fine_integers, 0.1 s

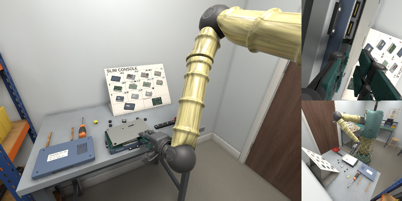R 646 -248 58, 88 -32 -36, 34 -12 93, 18. Base. Camera 329 110 472, 57 -70 -44, -77 -63 1
64588,-24830,5817,16539,11683,7936,1800,0,0,0

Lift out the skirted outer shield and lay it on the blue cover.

65151,-25204,5570,16255,11459,8056,1801,-4,0,2
